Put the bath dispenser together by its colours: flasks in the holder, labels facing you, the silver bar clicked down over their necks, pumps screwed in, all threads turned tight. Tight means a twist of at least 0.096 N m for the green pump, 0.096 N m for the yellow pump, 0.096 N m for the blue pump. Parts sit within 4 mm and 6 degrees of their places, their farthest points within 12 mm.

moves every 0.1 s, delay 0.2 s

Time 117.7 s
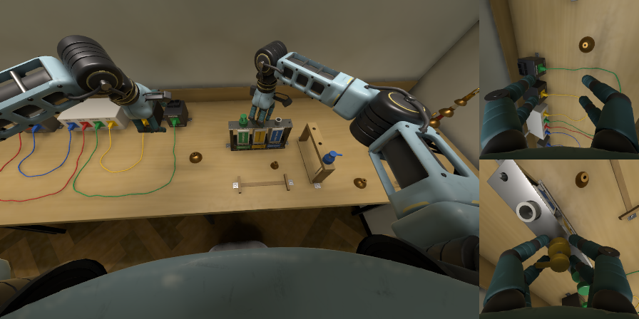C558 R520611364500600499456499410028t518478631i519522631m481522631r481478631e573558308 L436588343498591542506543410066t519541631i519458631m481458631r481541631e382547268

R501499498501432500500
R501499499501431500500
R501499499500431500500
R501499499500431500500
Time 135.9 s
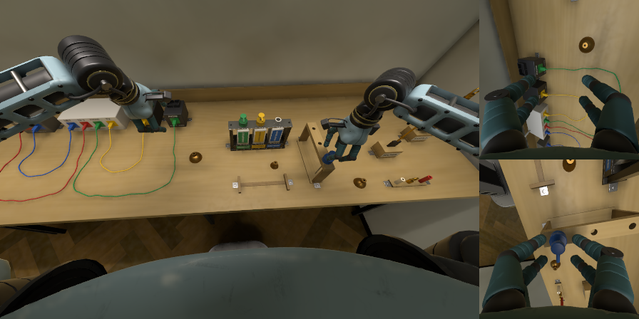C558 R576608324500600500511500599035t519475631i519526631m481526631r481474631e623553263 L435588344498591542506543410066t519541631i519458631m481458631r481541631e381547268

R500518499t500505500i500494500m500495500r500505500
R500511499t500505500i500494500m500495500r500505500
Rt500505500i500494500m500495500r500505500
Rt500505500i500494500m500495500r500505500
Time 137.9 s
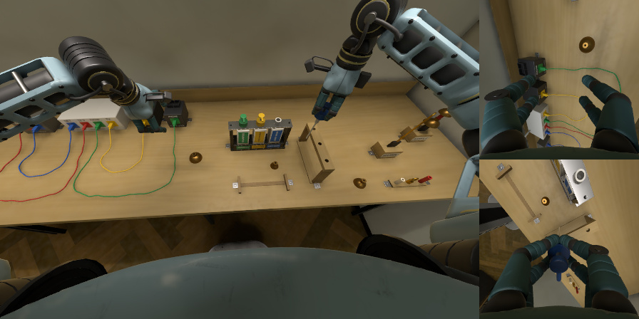C558 R558581343499600498546502589000t519494630i519508630m481514631r481485631e609549287 L436588343498591542506543410066t519541631i519458631m481458631r481541631e381547268

R455495546502518500500
R464498537502513500500
R473499527502509500500
R485500515
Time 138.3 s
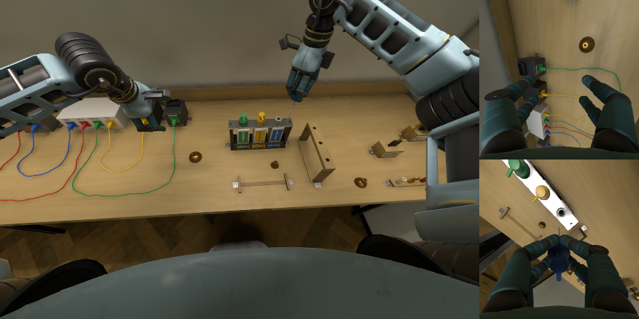C558 R542578360500600499566501575000t519494630i519508630m481514631r481485631e591543301 L436587343498590543506543410066t519541631i519458631m481458631r481541631e382547268

R493500507
Rt499506497i500488494m500486494r500514494
Rt499505498i500491496m500488496r500512496
hold
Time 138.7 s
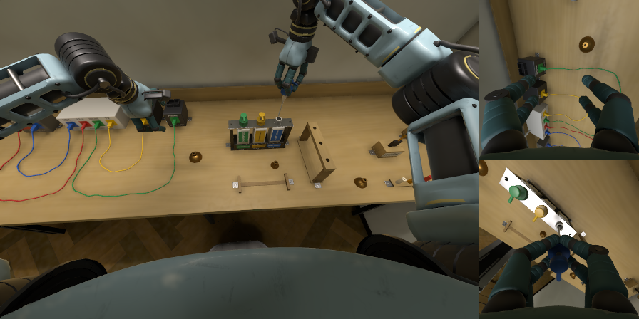C558 R537578365500600500570500571000t519494630i519508630m481514631r481485631e582541305 L436587343498590543506543410066t519541631i519458631m481458631r481541631e382547268

hold
Rm500488495
hold
R502499499
hold
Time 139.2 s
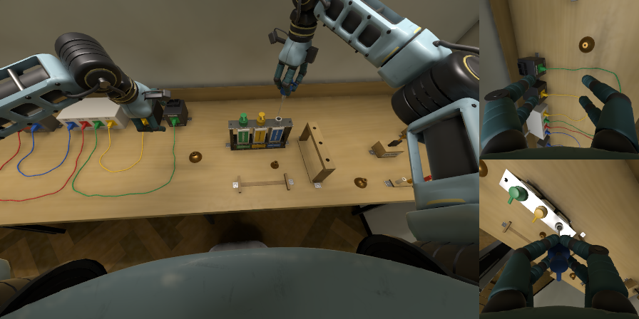C558 R537578365500600500570500571000t519493630i519508630m481515631r481485631e581541305 L436587343498591542506542410066t519541631i519458631m481458631r481541631e382547268

hold
R501500498
hold
hold
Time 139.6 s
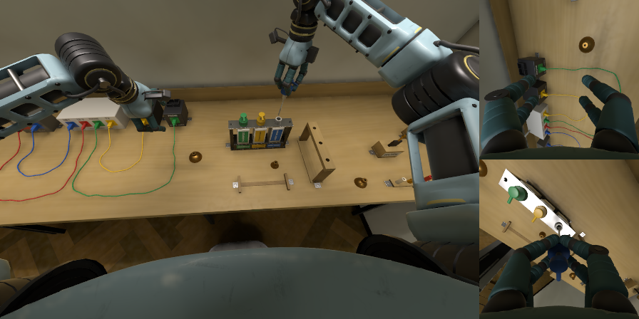C558 R537578366500600500570500571000t519493630i519508630m481515631r481484631e581541305 L436587343498591542506543410066t519541631i519458631m481458631r481541631e382547268

hold
R502506497
R503513496499499500500
R503521496
R501527498
R500538500
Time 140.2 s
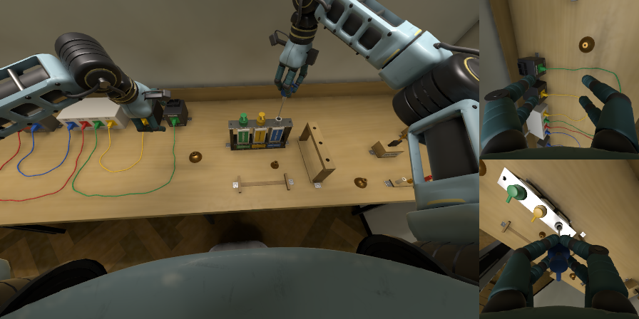C558 R537579365500600500570500571000t519493630i519508630m481515631r481484631e583542305 L436587343498591542506543410066t519541631i519458631m481458631r481541631e382547268

R500546501
R500550500
R500547499t499506497i500489495m500486494r500514494
R500538499t499507497i500487494m500485494r500516494
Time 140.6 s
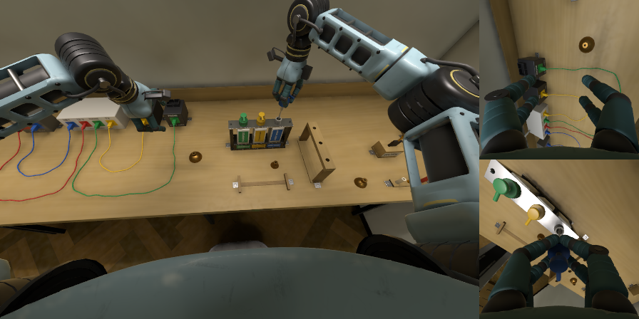C558 R538591365500600499569500572000t519493630i519508630m481515631r481484631e584547305 L436587343498591542506543410066t519541631i519458631m481458631r481541631e382547268

R500527498501501501500t499509496i500486493m500483493r500517493
R500517499501506501500t499507497i500488494m500485494r500516494
R500510500501513500500t499505498i500491496m500488495r500512495
R501505500500518500500
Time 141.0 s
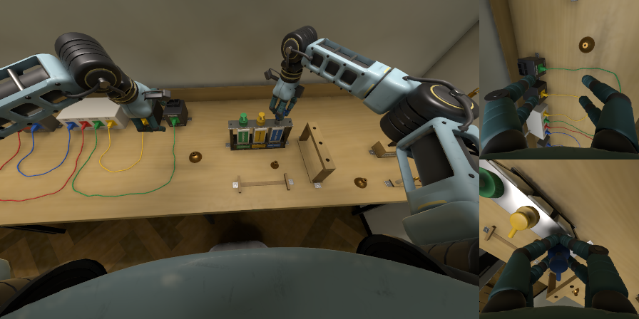C558 R537605365500600499570501572000t519494630i519508630m481514631r481485631e584553305 L436587343498591542506543410066t519541631i519458631m481458631r481541631e381547268

R501502499500520500500
R501501498500521500500
R501500497500521500500
R501500496500521500500
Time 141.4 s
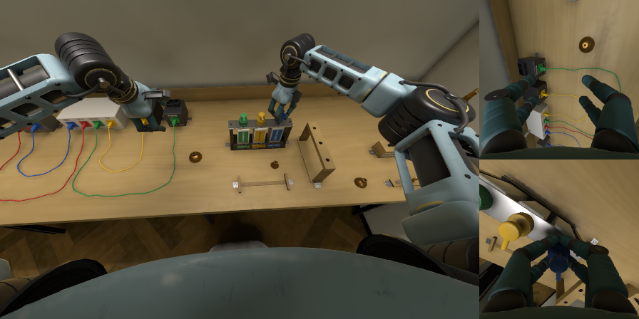C558 R538608366500600499581500559000t519493630i519508630m481515631r481485631e584554305 L436587343498591542506543410066t519541631i519458631m481458631r481541631e382547268

R500500496500521500500
R499500497500521500500
R498500499500521500500
R498500500500521500500
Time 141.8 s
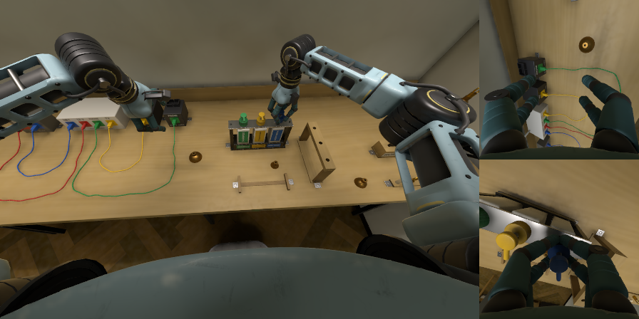C558 R538608365500600500593500538000t519493630i519508630m481515631r481485631e585555304 L436587343498591542506543410066t519541631i519458631m481458631r481541631e381547268

R499500500500520500500
R500502500500514500500
R502503499
R502504499
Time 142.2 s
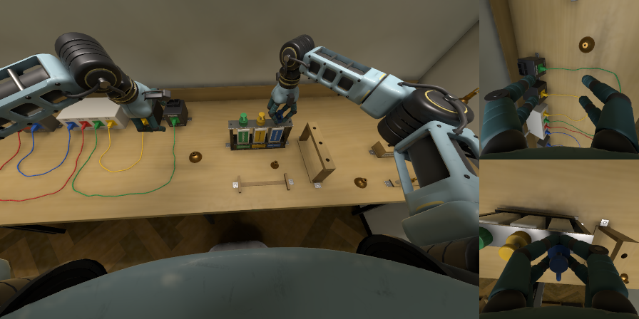C558 R537608365500600499599500514000t519493630i519508630m481515631r481485631e585555305 L436587343498591542506543410066t519541631i519458631m481458631r481541631e382547268

R501504498
R501503499
hold
R500502499t499507497i500488495m500485495r500515495
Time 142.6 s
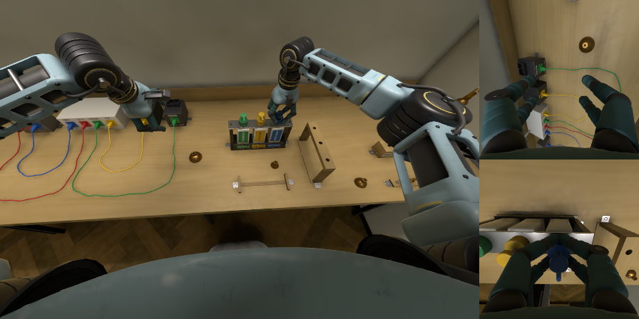C558 R537609365500600499600500508000t519493630i519508630m481515631r481485631e585556305 L436587343498591542506543410066t519541631i519458631m481458631r481541631e381547268

Rt499508496i500487493m500484493r500516493
Ri500486493m500483493r500517493
hold
R501502499500509500500
R501502499500525500500
R500502499500542500500
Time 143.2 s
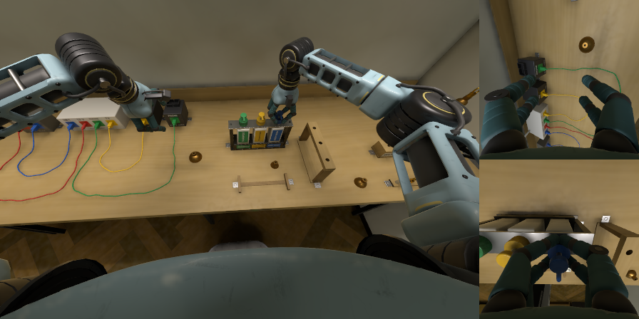C558 R537610365500600499600500508000t519494630i519507630m481514631r481485631e584556305 L436587343498591542506543410066t519541631i519458631m481458631r481541631e382547268

R500502498500556500500
R500502498500565500500
R501502498500569500500
R501502499500570500500
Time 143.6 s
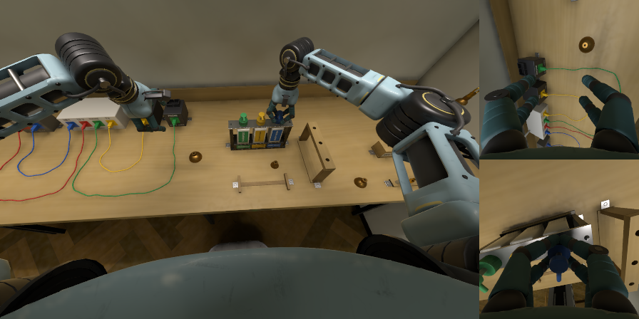C558 R537610365500600499595500470000t519494630i519507630m481514631r481485631e584556305 L436587343498590543506543410066t519541631i519458631m481458631r481541631e382547268

R500502499500570500500
R500502499500570500500
R500502499499570500500
R500502499499571500500
